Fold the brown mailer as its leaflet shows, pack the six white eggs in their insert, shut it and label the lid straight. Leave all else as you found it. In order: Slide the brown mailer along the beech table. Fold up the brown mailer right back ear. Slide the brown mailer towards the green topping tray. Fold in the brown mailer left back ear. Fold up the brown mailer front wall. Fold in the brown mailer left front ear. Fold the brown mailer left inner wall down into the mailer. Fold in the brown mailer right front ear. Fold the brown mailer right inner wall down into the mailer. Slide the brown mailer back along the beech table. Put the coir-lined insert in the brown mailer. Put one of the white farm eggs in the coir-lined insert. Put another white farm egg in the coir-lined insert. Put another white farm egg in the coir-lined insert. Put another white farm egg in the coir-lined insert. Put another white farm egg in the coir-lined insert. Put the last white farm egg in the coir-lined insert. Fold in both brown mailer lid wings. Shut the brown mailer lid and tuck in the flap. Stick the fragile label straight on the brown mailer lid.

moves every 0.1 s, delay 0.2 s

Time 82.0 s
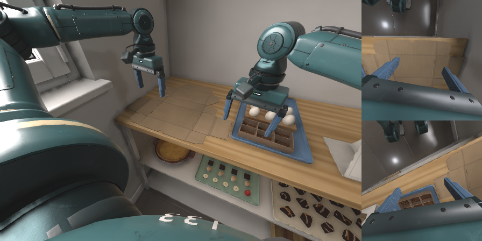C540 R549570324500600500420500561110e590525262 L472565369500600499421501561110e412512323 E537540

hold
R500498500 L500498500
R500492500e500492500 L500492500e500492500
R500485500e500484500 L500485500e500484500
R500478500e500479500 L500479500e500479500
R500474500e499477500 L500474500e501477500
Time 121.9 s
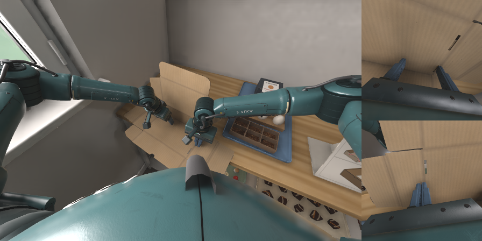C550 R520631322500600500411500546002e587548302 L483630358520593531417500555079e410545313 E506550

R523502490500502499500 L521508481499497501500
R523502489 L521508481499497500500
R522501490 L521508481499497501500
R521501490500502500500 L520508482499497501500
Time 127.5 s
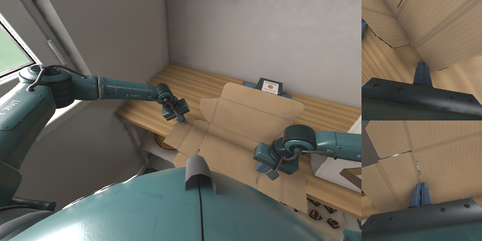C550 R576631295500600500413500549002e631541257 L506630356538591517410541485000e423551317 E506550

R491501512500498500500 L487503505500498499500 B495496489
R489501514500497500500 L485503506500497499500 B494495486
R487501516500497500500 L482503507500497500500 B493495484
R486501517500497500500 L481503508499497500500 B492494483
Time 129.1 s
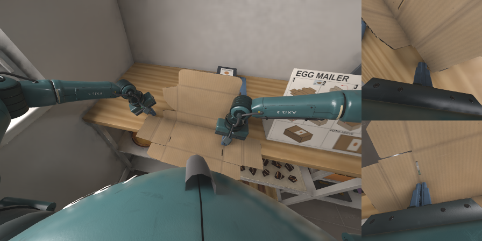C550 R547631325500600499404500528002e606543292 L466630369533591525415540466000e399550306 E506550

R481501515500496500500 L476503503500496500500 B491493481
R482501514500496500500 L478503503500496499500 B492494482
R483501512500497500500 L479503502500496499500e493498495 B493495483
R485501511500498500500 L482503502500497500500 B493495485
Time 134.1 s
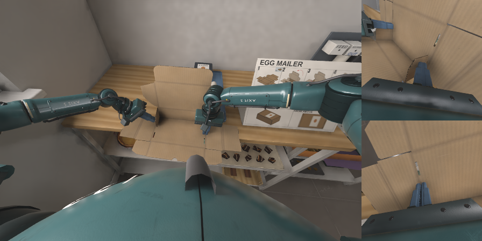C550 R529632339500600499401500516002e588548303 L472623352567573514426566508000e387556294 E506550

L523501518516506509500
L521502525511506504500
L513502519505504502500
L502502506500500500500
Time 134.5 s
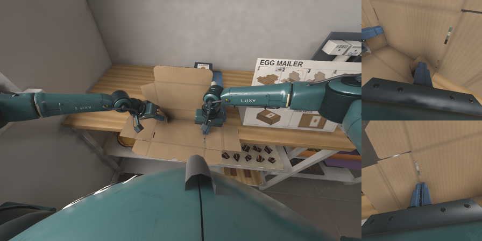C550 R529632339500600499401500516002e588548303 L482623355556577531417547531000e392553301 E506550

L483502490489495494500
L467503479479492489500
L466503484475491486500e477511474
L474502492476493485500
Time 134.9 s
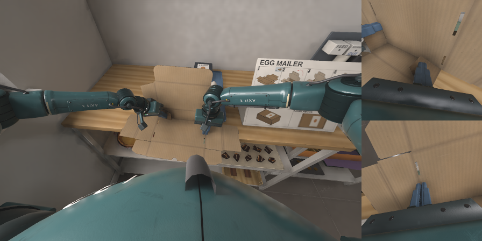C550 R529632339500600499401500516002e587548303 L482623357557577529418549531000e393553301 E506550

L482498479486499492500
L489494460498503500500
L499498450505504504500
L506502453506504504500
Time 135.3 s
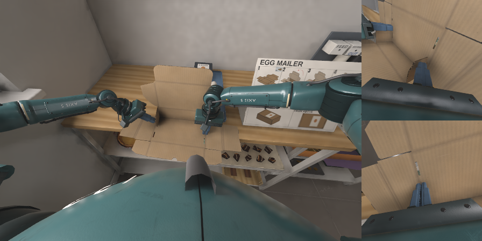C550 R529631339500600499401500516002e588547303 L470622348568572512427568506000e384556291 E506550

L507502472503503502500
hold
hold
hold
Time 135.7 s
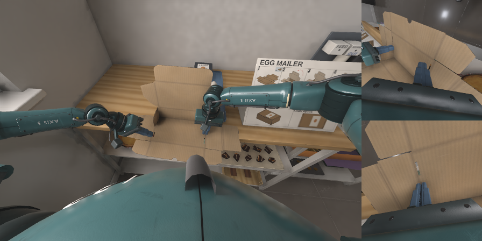C550 R529631339500600499401500516002e587548303 L471621330565574514424564515000e377552282 E506550

L500502502500500500500
hold
L503503491501501501500
L508504470504503502500
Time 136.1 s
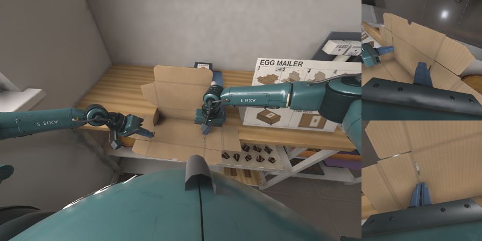C550 R529631339500600499401500516002e588547303 L471621329565574514424564515000e377552282 E506550

L512506455506504503500
L515508453507504503500
L520515460508503504500
L527526470509503505500e513536506
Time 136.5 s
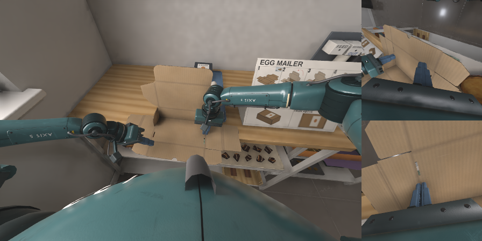C550 R529631339500600499401500516002e588547303 L474622317564575516423561522000e375552278 E506550

L531531483509502505500e521546511
L530529492508501505500
L525523501507499505500
L522518510505498504500e523532507
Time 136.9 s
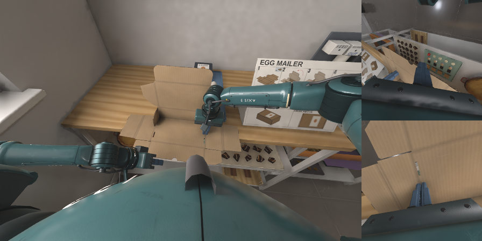C550 R529632339500600499401500516002e588548303 L484631302560576523421552532000e380566280 E506550

L516509514503499503500e518523503
L510496514501499503500
L506485512499499502500
L504477511498500501500
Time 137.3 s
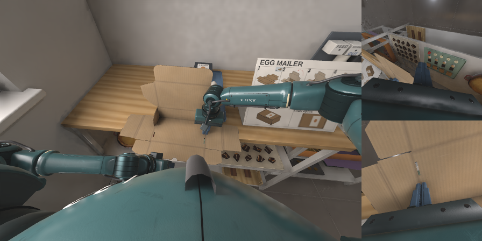C550 R529631339500600499401500516002e588547303 L494638304555578531418545535000e390580283 E506550

L504472514498500500500
L504473519497500500500
L505475524495500500500
L506479527492500500500
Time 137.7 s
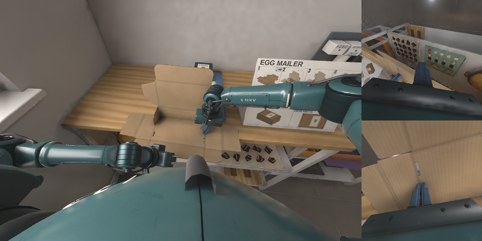C550 R529631339499600499401499517002e588548303 L495629307553580529416543533000e391577288 E506550

L506484529491500501500
R502521496 L504488531490500501500
L502494533492500500500
R502521496 L500501534496500499500
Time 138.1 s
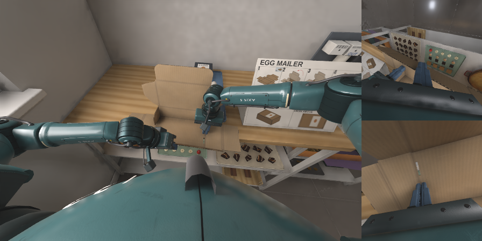C550 R529632340500600499401500517002e587548303 L497620316552583520416545528000e394570295 E506550

L499509533500500498500
L499518531504500500500
L498519524505499501500
L497513513
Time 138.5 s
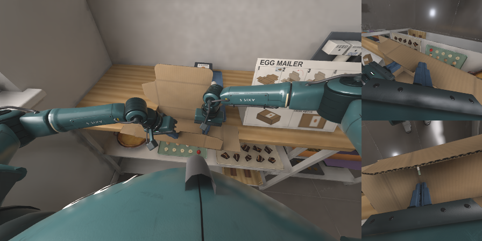C550 R529632340500600499401500517002e587548303 L498619328553584514416549526000e396567299 E506550

hold
hold
L492495490497501502500
L486486476494502502500
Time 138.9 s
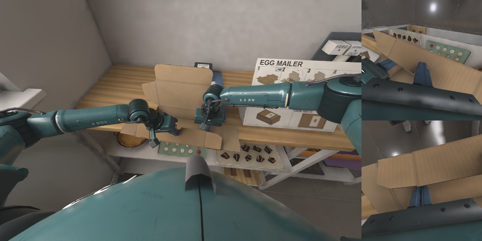C550 R529632340500600499401500517002e587548303 L498622332553583518417548528000e397569299 E506550

L474491474492499502500
L462502480491496502500
L452509489491494503500
L448512497491494503500
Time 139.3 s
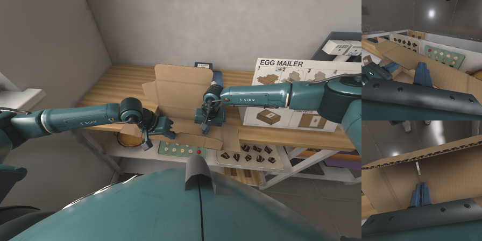C550 R529632340500600499401500517002e587548303 L492618324552585512416548526000e392566296 E506550

L447513503493495502500
L449514508494496502500
L455511514494495502500
L466507518494493502500
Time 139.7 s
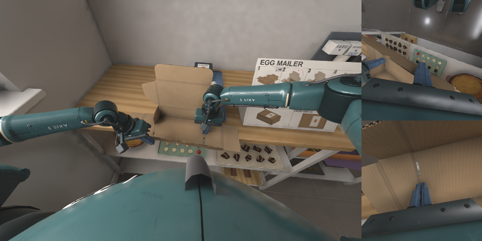C550 R529632340500600499401500517002e587548303 L470622321548588506413547513000e379559282 E506550

L481501524493489502500
L496496530492486501500e508501515
L507494532491484501500e513502523
L514495529490483502500
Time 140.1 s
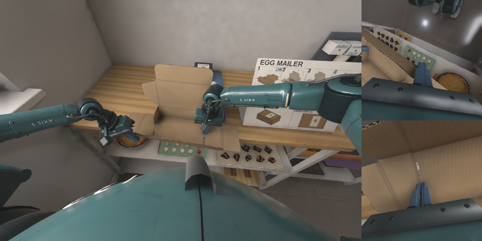C550 R529632340500600499401500517002e587548303 L455625328545589503411545499000e376556278 E506550

L520495524489481503500
L526495519489479503500
L529497510489479503500
L530499502489479503500
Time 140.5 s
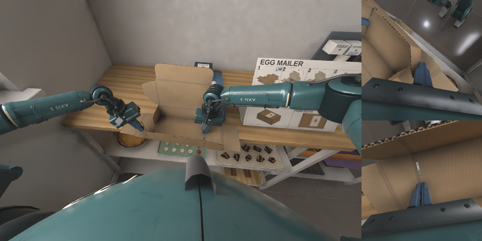C550 R529631340499600499401500517002e588548303 L460622339542591501414540470000e383558289 E506550

L530501494488478504500
L527502489489478504500
L517502492493486502500
L504502499
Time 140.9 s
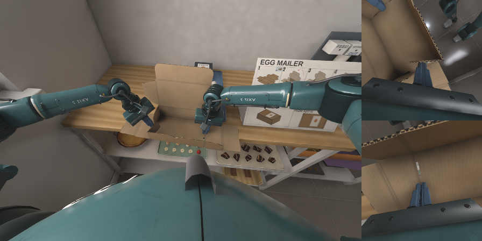C550 R529631340500600499401500517002e588548303 L473620340537593498427528438000e391560298 E506550

L486502509
L471502515499499499530
L466500514497496495500
L466497510494493491500
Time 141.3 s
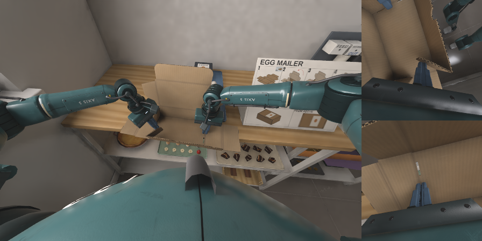C550 R529631340500600499401500517002e587547303 L474620338536593497435523428000e392560299 E506550

L467495506493490487500
L470495504492488486500
L481497503495492491500
L494500503
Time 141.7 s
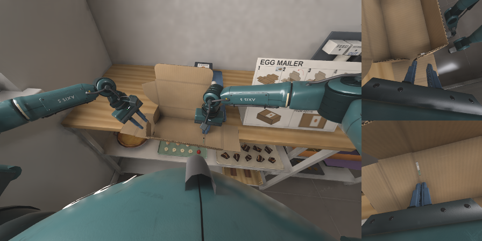C550 R529631340500600499401500517002e587548303 L458618342550586495448525418030e382558287 E506550

hold
hold
hold
hold
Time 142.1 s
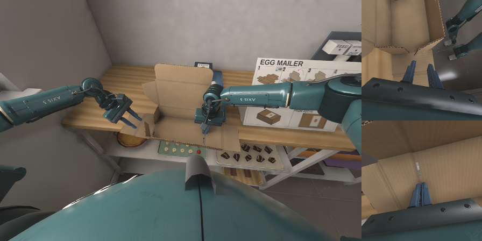C550 R529631340500600499401500517002e587548303 L455617343555583495453526416030e381558286 E506550

L501502503499500500500
L502504504
hold
hold
hold
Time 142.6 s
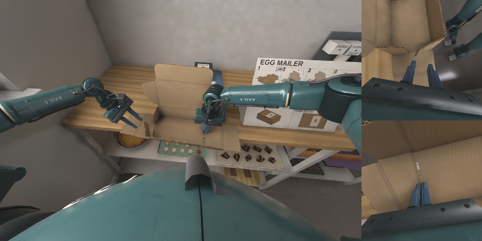C550 R529631340500600499401500517002e587548303 L455618343555583494453525415030e381558286 E506550

R502521495494499501500
R502521495492499501500
R502520494490499501500
R502520494489499502500
R502521494489499502500
hold
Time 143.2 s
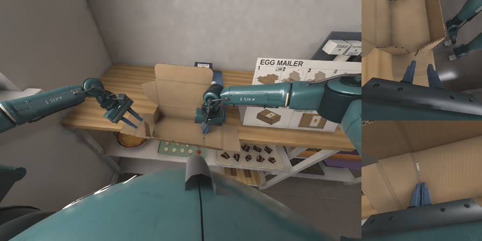C550 R529631340499600498401500517002e587548303 L455618343555583494453525415030e382558287 E506550

R502521495
hold
hold
L482500499495492492540
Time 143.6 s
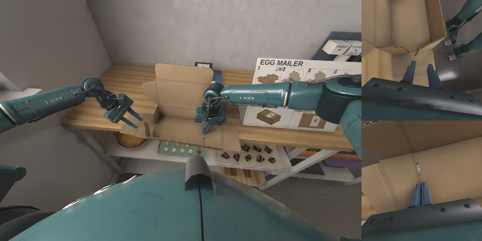C550 R529631339498600494401499517002e587548303 L455618343555583494453525415030e382558286 E506550

L463500496491484484540
L456504492491481482540
L462509488492483484540
L470519481493488488540
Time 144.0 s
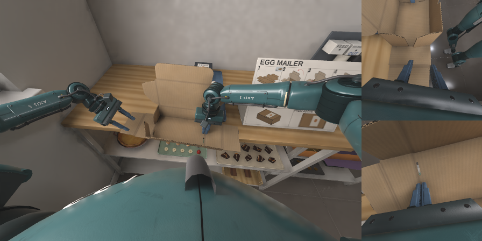C550 R529631340498600494401500517002e587548303 L445618341567574497470524408049e377557280 E506550

L476529474495491491540
R502520495 L479534471496492492539
L482535474496494494500
L495535485497496496500
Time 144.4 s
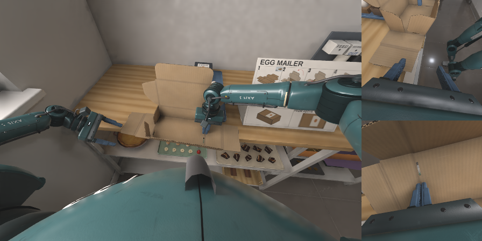C550 R529631339498600494401499517002e587548303 L432627331579561505492519402085e371555267 E506550

L510534497
L516522506499499499500e508516512
L514509510
L508502508
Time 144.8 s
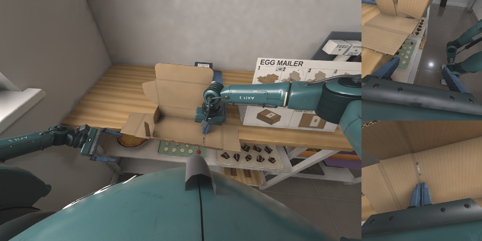C550 R529631339498600494401499517002e587548303 L432641325582556507498516401110e372560266 E506550

hold
L501501502
hold
hold
hold
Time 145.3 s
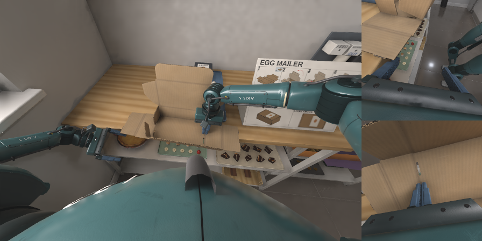C550 R529632339498600494401499517002e587549303 L435642327582556507498516401110e373562268 E506550

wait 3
L500485502501500500500
L501469502
L504463502501502501500
L508464502501504502500
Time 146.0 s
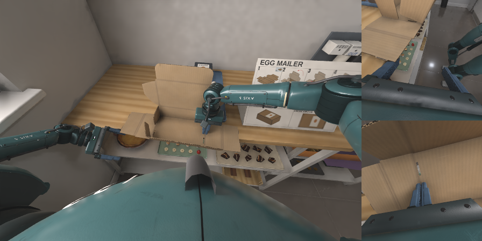C550 R529632339498600494401499517002e587549303 L434637327582556508498517401110e373560267 E506550

L511465503502504502500
L515468504502504502500
L521472507502504502500
L527476509503504501500
